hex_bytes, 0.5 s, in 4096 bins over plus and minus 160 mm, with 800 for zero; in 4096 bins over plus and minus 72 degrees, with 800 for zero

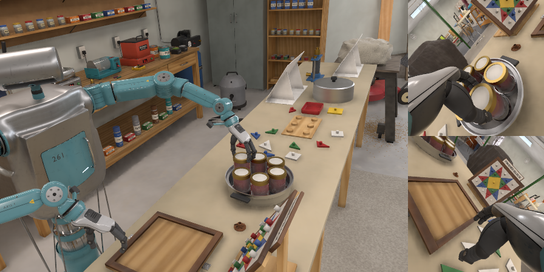R -338 685 715, 0 100 0, 99 0 -16, 79, tips 15 0 124, 24 94 125, 7 94 125. L 104 685 1187, 0 100 0, -72 0 69, 66, tips 16 -5 124, 24 -86 125, 7 -86 125. Base. Camera 818, -4 44 90, 100 8 0

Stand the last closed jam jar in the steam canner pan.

8008008008008008002DF8008008008008008008008008008057F488E7FE80180E7A3800800800800800800800800800800800800
